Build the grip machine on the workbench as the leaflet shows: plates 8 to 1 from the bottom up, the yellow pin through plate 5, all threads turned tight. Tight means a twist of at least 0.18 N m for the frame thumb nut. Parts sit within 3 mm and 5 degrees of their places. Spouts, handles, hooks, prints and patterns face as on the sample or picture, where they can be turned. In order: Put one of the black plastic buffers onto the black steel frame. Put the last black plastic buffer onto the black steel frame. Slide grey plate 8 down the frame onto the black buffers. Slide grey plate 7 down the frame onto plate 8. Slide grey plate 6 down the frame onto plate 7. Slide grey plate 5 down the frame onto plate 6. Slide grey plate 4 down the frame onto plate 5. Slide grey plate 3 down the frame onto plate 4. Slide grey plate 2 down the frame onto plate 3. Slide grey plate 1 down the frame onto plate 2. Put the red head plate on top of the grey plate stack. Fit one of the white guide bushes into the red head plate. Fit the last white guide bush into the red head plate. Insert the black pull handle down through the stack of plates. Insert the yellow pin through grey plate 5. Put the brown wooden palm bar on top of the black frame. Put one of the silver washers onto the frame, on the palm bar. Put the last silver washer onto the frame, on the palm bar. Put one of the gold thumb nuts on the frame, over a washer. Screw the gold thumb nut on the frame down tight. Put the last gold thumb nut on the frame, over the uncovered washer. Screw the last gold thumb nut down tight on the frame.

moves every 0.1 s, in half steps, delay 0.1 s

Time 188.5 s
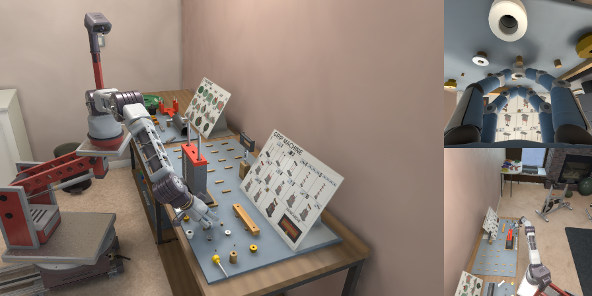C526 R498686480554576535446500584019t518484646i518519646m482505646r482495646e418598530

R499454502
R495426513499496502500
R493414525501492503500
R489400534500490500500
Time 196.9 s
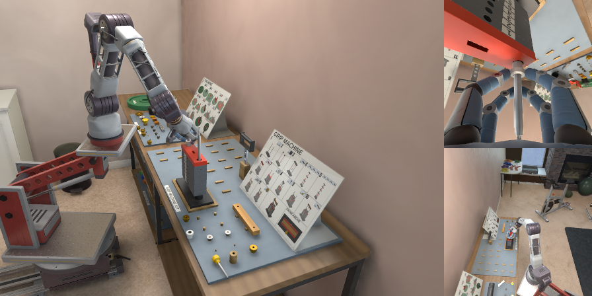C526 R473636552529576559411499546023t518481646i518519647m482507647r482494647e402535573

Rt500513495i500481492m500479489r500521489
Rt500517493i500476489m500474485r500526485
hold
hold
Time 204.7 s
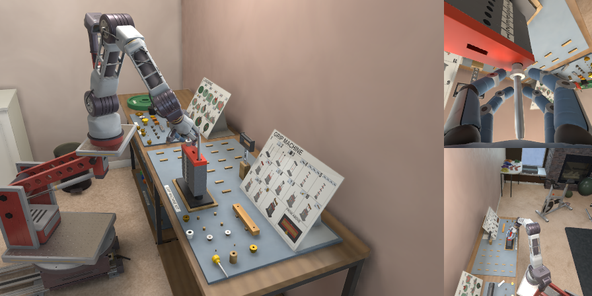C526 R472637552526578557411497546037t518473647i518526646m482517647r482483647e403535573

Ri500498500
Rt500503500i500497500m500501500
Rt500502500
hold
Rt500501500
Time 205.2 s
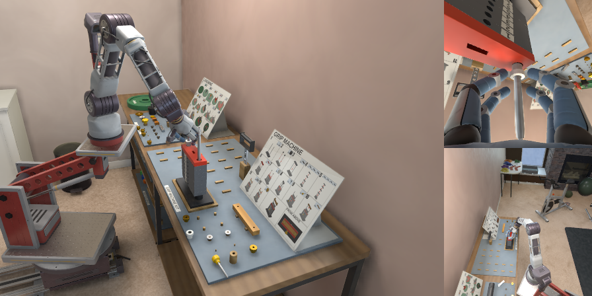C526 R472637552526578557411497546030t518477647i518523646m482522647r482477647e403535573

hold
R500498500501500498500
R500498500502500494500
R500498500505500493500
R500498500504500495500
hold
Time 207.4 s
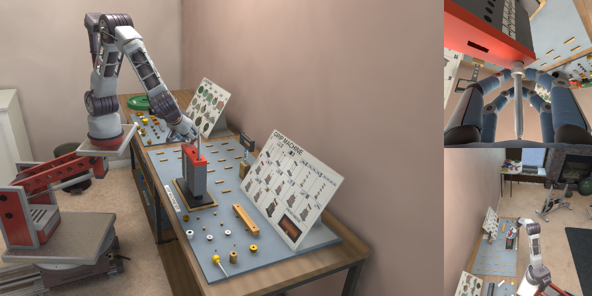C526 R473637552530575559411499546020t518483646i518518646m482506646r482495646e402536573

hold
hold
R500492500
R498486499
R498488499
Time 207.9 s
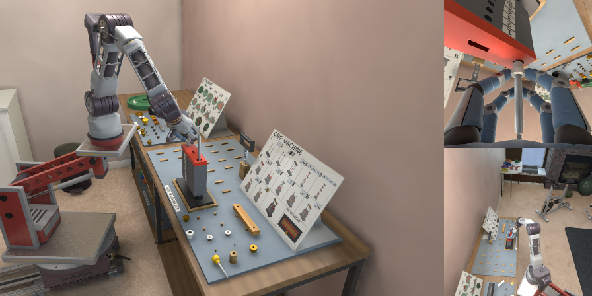C526 R473636552530575559411500546019t519483646i518518646m482505645r482495645e402535573

hold
R500498500
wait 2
R500504500494500500500
R500506500489500500500
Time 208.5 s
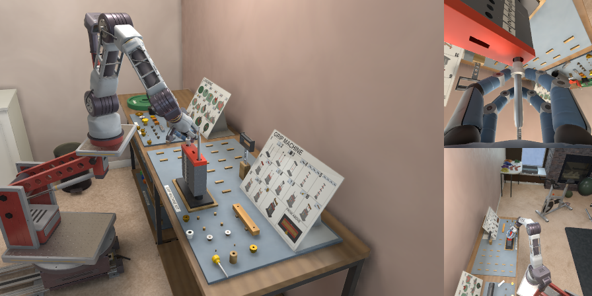C526 R473634552530575559411500546019t518483646i518518646m482505645r482495645e401535573

R499510502491500501500
R500514500t500513494i500482493m500484491r500517491
R500510500t500505498i500494498m500494497r500506497
Rt500499500i500501500m500501500r500499500
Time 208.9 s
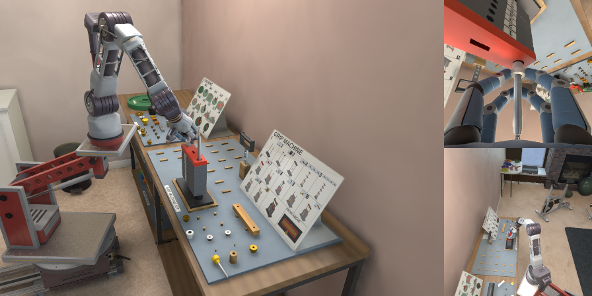C526 R473637552529579555411502546019t518483646i518518646m482505645r482495646e401534575

hold
Rt500499500
Ri500501500m500501500r500500499
Rt500497500i500503500m500502500r500498500
Rt500493500i500507500m500509500r500491500
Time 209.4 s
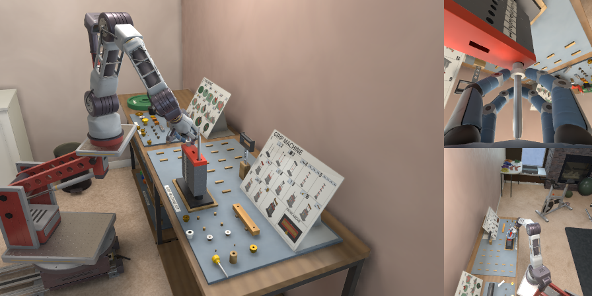C526 R473637552529579554411502546024t518481647i518520646m482508646r482493646e401534575

Rm500513501r500487501
Rt500497500i500504500m500512501r500487501
Rt500501500i500501500m500508501r500491501
Ri500498500m500504500r500495500
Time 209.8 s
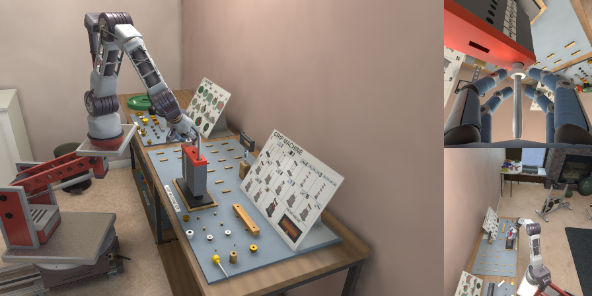C526 R473637552529579554411502546036t518474647i518526646m482520647r482481647e401534575

Rt500502500
Ri500497500
Rt500501500
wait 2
R500500500504500501500
R500498500506500500500
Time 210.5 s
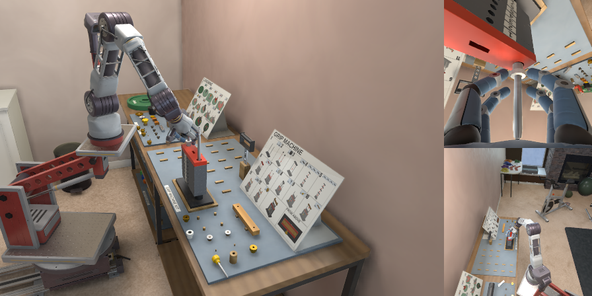C526 R473637552529579554411502546030t518477647i518523646m482522646r482478646e401534575

R501498498507500498500
R498496499507500498500
hold
R500500500
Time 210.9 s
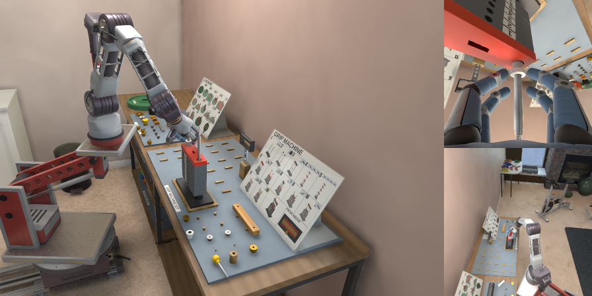C526 R473636552530576558411500546030t518477647i518523646m482522646r482478646e402535573

hold
Rt500503500i500497500m500497500r500503500
Rt500505500i500496500m500495500r500505500
Rt500505500i500496500
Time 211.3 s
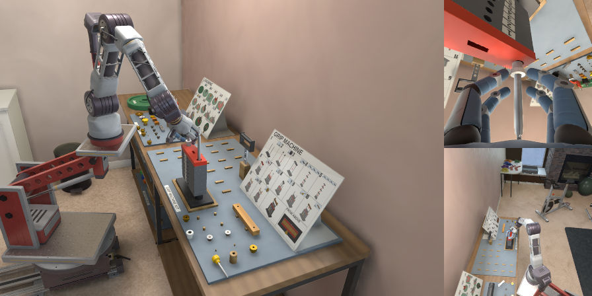C526 R473636552530575559411500546028t518478647i518522646m482521646r482479646e402535573

Rt500505500i500496500m500495500r500505500
Rt501500500i500496500m500495500r500505500
Ri500501500m500495500r500505500
Ri500501500m500495500r500505500
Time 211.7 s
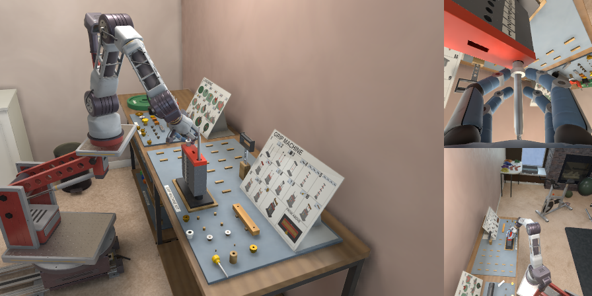C526 R473636552530575558411500546023t519481647i518519647m482515647r482484647e402535573

Rm500495500r500505500
Rt499500500m500495500r500505500
Rm500495500r500505500
Rm500495500r500505500
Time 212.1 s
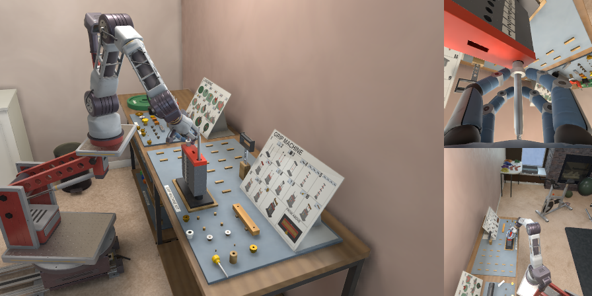C526 R473636552530575558411500546024t519480647i518521647m482510647r482490647e402535573

Rm500495500r500505500
Rt500505499i500494499m500495498r500505498
Rt500512496i500484495m500486493r500514493
Rt500518493i500476490m500478487r500522487
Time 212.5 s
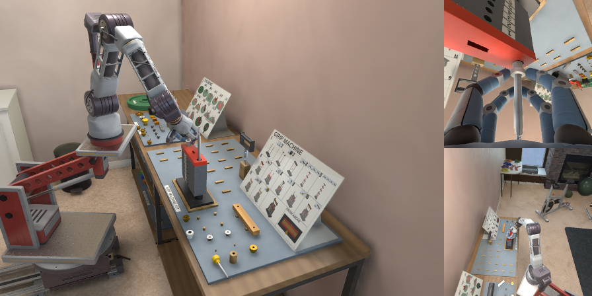C526 R473636552530575558411500546022t518482647i518519647m482506647r482494647e402535573

Rt500518492i500475489m500477486r500523486
Rt500518492i500475489
Rm500478487r500522487
hold
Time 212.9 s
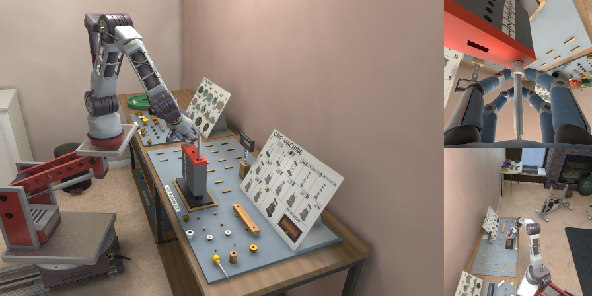C526 R473636552530575559411500546019t518483646i518518646m482505645r482495645e402535573

hold
R498492499
R498486499
R500488500
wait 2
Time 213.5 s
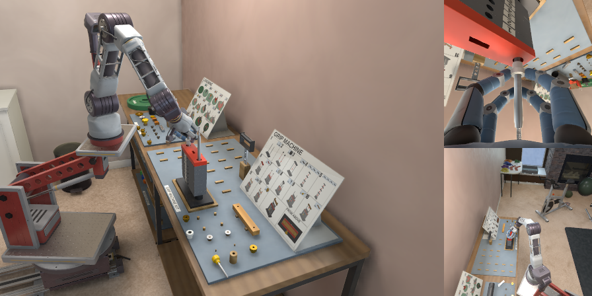C526 R472635552530575558411500546019t518483646i518518646m482505645r482495645e401535573

hold
R500502500504500506500
R500506500505500508500
R500512500503500508500
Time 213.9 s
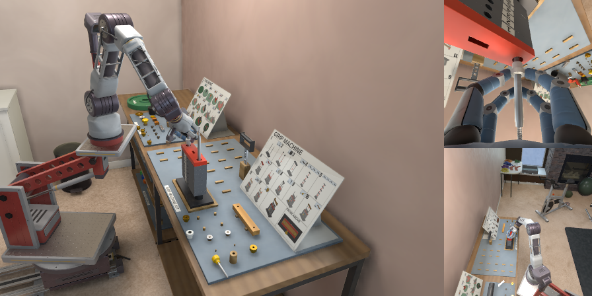C526 R473635552528575560411497546019t518483646i518518646m482505645r482495645e402535573

R497514501t500514495i500482493m500483491r500517491
Rt500505498i500494498m500494497r500506497
R497504501502500501500t500499500i500501500m500501500r500499500
hold
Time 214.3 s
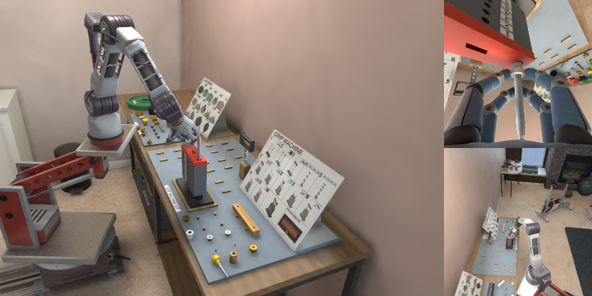C526 R473637552526575560411495546020t518482647i518518646m482505646r482495646e403537572

Ri500501500
Rt500500499i500501500m500500499r500500499
Rt500498500i500503500m500502500r500498500
Rt501494499i500507500m500509500r500491500
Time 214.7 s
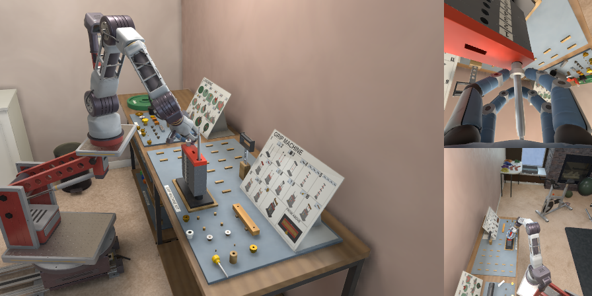C526 R472637552526575561411494545024t518480647i518519646m482507646r482493646e403537571

Rt501493500i500506500m500513501r500487501
Rt501495500i500503500m500513501r500487501
Rt500499500
Rt500502500i500498500m500505500
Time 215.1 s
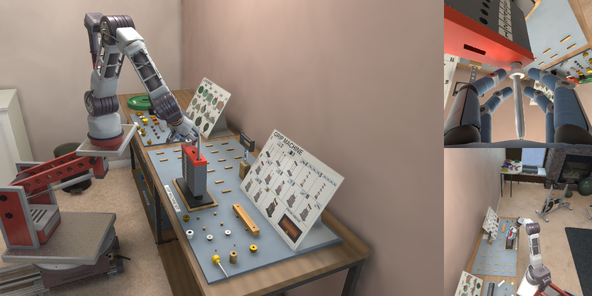C526 R472637552526575561411494545036t519473646i518525646m482519647r482480647e403537571

Rt500503500r500498500
Rt500503500
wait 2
R500500500499500497500
R500498500496500494500
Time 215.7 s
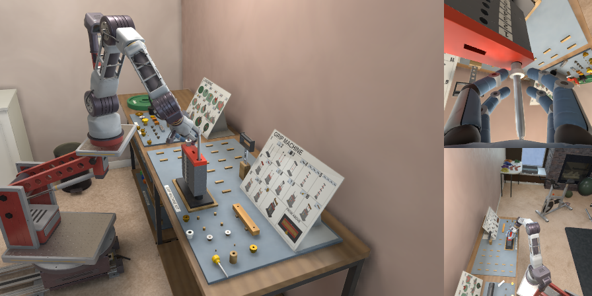C526 R472637552526575561411494545031t519477646i518523646m482523646r482477647e403537571

R500498500496500494500
R500498500496500494500
R500498500
hold
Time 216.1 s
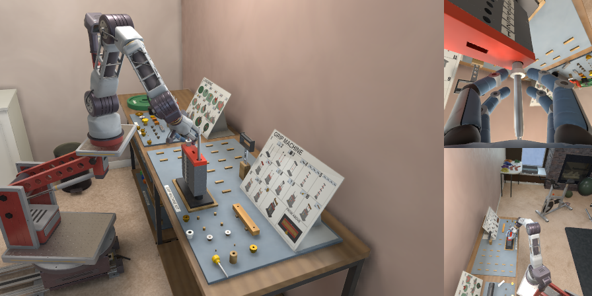C526 R472637552529575559411499546031t519477646i518523646m482523646r482477647e402536572

hold
Rt500503500i500497500m500497500r500504500
Rt500504500i500496500m500495500r500505500
Rt500504500i500496500r500505500
Rt500504500i500496500m500495500r500505500
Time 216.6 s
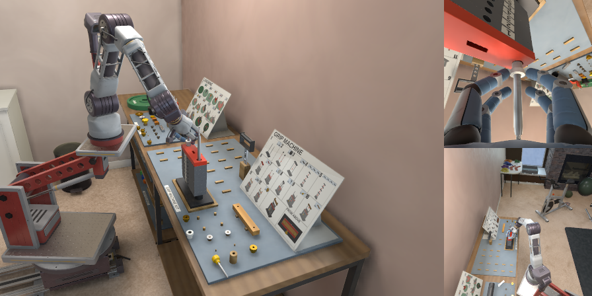C526 R472636552529575559411499545025t519480646i518520646m482520647r482481647e402535573

Rt500499500i500496500m500495500r500505500
Ri500499500m500495500r500505500
Ri500501500m500495500r500505500
Ri500501500m500495500r500505500
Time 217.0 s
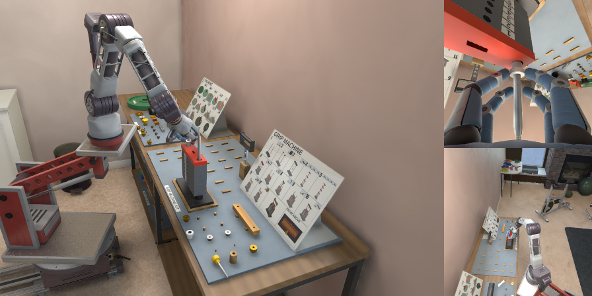C526 R472636552529575559411499545024t519479646i518519647m482514647r482486647e402535573

Rm500495500r500505500
Rm500495500r500506500
Rm500495500r500506500
Rm500495500
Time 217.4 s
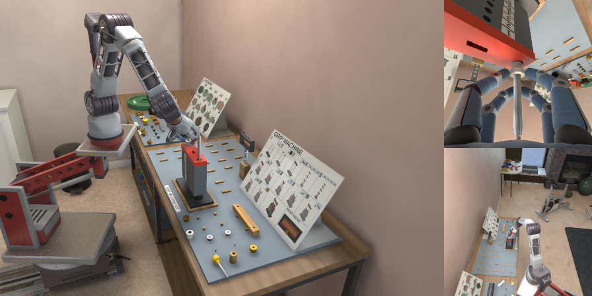C526 R472636552529575559411499545025t519479646i518520647m482509647r482492647e402535573

Rt500503499i500494498m500495498r500505497
Rt500510497i500485495m500486493r500514493
Rt500502500i500497500m500497499r500502499
Rt500504499i500494498m500491497r500509497
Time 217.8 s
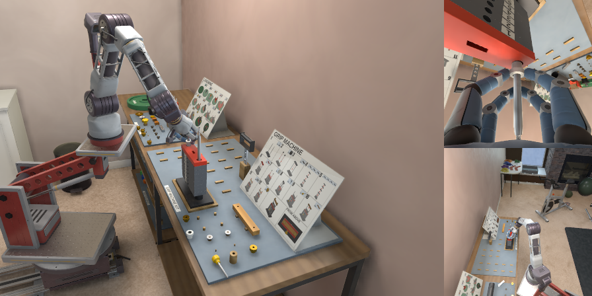C526 R472636552529575559411499545021t519480646i518517646m482506646r482495646e402535573

Rt500511496i500485494m500483492r500518491
Rt500517493i500476489m500475486r500525485
hold
Rm500475486r500525486
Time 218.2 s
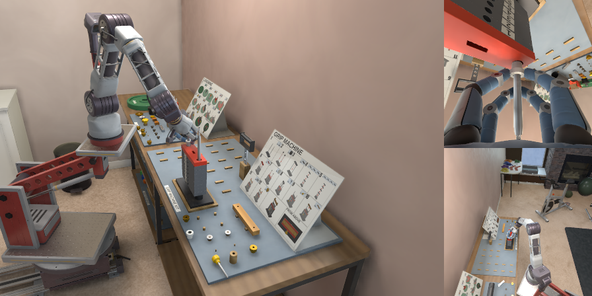C526 R472636552529575559411499545019t519481646i518516646m482506646r482495646e402535573

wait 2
R500492500
R500486500
R500488500
hold
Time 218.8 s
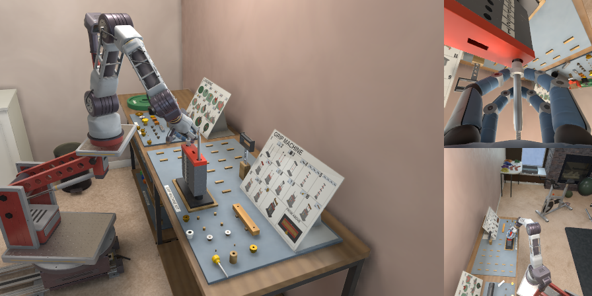C526 R472635552529576559411499546019t519481646i518516646m482505646r482495646e401535573

hold
hold
R501504498496500505500
R501506498493500508500
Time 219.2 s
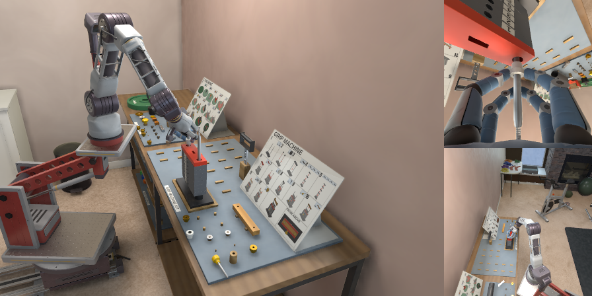C526 R472634552529575559411499545019t519481646i518516646m482505646r482495646e401535573

R502510501
R500514500t500512496i500482493m500481490r500519490
R501512498t500504499i500494498m500493497r500507497
Rt500499500i500501500m500501500r500499500
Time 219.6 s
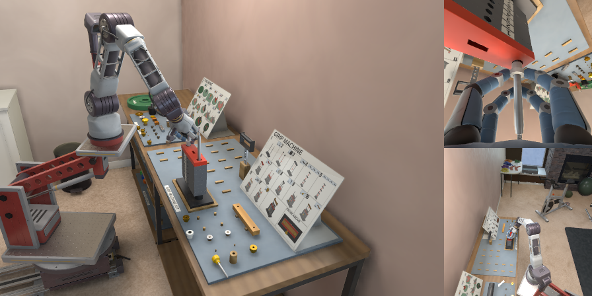C526 R472637552527578556411498545019t519481646i518516646m482506646r482495646e402535574

R500502500499500502500
Rt500499500
Rt500499500i500500499m500500499r500500499
Rt500497500i500502500m500502500r500498500
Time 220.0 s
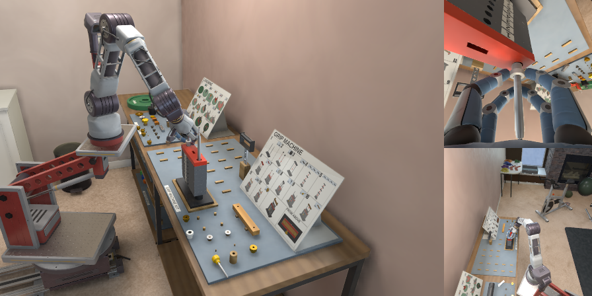C526 R472637552526579556411497546023t518480646i518519646m482508647r482493647e402535574

Rt500493500i500507500m500508500r500492500
Rt500493500m500511500r500489500
Rt500496501m500513500r500487500
Rt500500501i500501501r500490500
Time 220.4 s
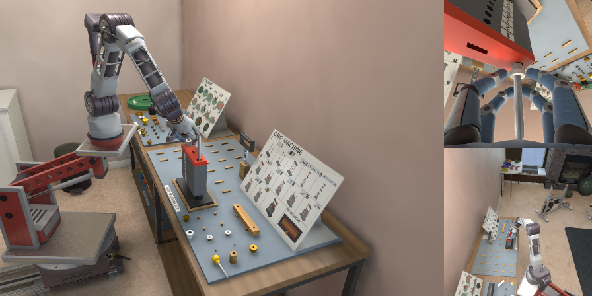C526 R472637552526579556411497546034t518474646i518523646m482513647r482488647e403535574

Rt500502500i500499500
Rt500503500i500498500
Rt500503500i500498500
Rt500503500r500499500
hold
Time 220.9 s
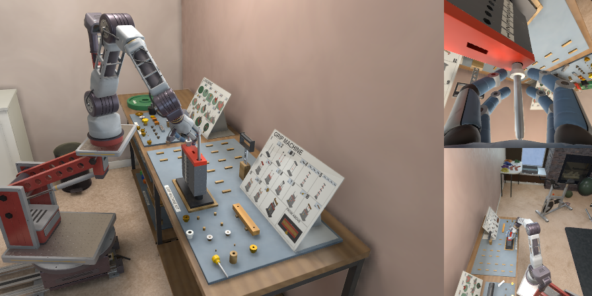C526 R472637552526579556411497546032t518476647i518523646m482522647r482478647e402535574

hold
Rt500499500i500501500m500502500r500498500
Rt500495500i500505500m500506500r500495500
Rt500492500i500509500m500509500r500491500
Rt500489500i500511500m500511500r500489500
Rt500489500i500512500m500512500r500488500
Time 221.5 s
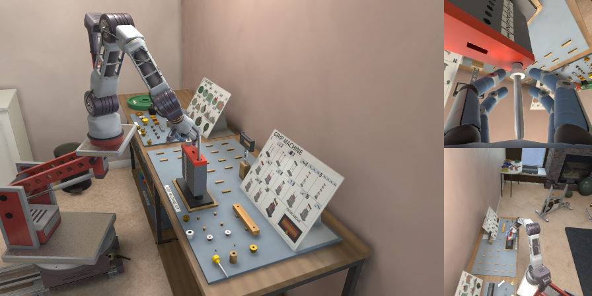C526 R472637552526579556411497546042t518471647i518529647m482529647r482472647e402535574

Rt500489500i500512500m500512500r500488500
Rt500490500i500510500m500510500r500490500
Ri500507500r500493500
hold
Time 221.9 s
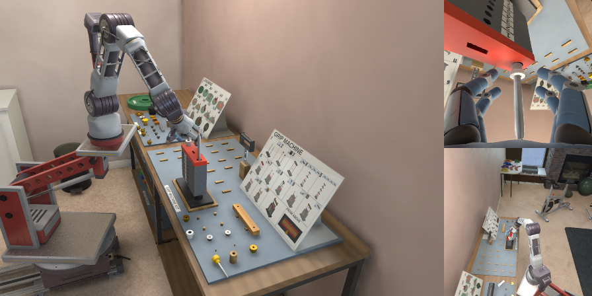C526 R472637552526579556411497546068t518458647i518541647m482541647r482459647e402535574

hold
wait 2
R504506500
R510510502
R514514503
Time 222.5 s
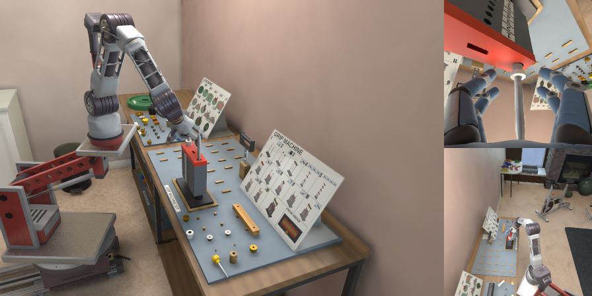C526 R473638552526579556411497546072t518456647i518544647m482543647r482456647e403535574

R512512502
R508514501
R504516501
R500518500
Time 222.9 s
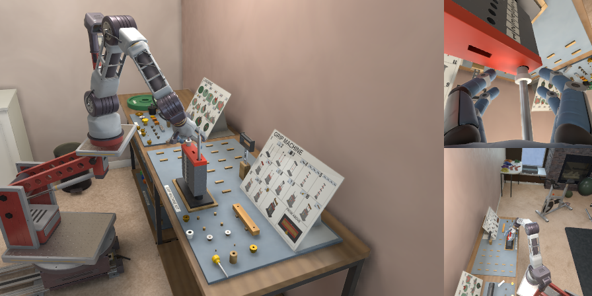C526 R475641553526579556411497545072t518456647i518544647m482543647r482456647e405537573

R500514500
R500508500
hold
hold
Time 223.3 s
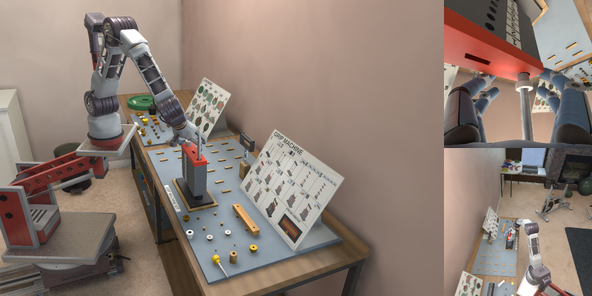C526 R475643553526579556411497546072t518456647i518544647m482543647r482456647e406538572

hold
R501500498
R501500496
R504500495
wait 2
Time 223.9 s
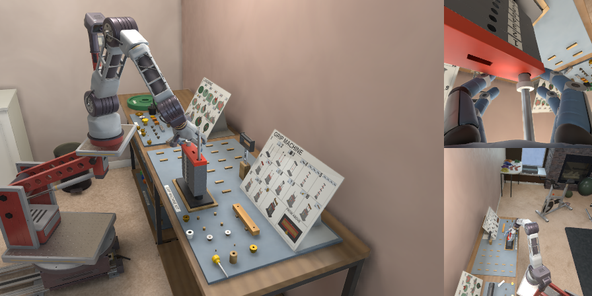C526 R476643552526579556411497546072t518456647i518544647m482543647r482456647e406538571

R500500500
hold
hold
R501500498
R503500499
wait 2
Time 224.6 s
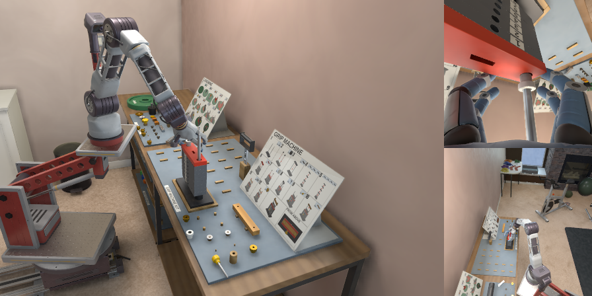C526 R476643552526579556411497546073t518456647i518545647m482543647r482456647e407538571

Ri500499500
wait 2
R503500497
R505500498i500498500
hold
R503500499
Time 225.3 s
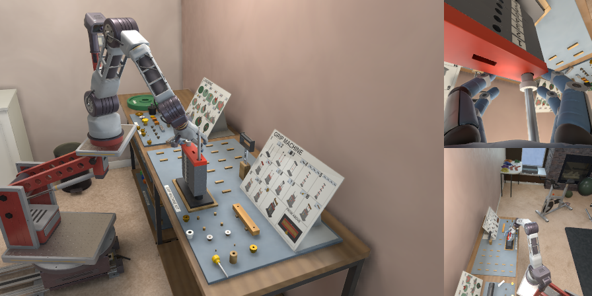C526 R477643552526579556411497546075t518456647i518546647m482543647r482456647e407539571

Ri500496500
Ri500495500
hold
R503500499i500494500
R505500498
Ri500493500
hold
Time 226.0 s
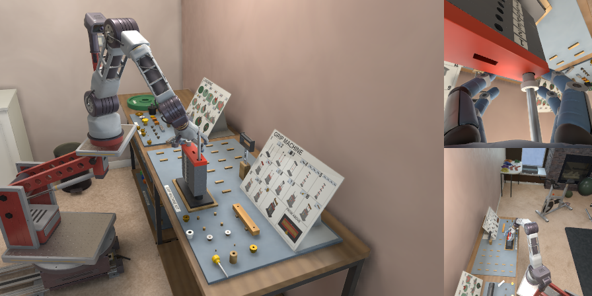C526 R477643552526579556411497546075t518456647i518546647m482543647r482456647e407539571

Ri500492500
hold
hold
R503500499i500491500
R504500500i500491499
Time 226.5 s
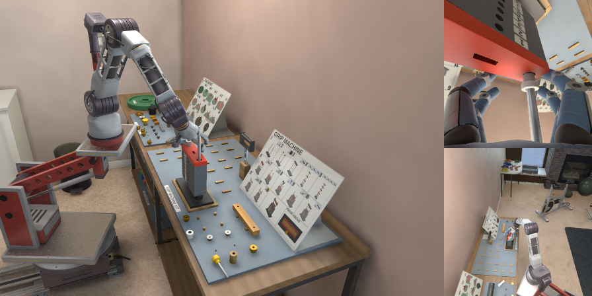C526 R477643552526579556411497546074t518456647i518546647m482543647r482456647e407539571

hold
Ri500491499
R503500499
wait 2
R497498503
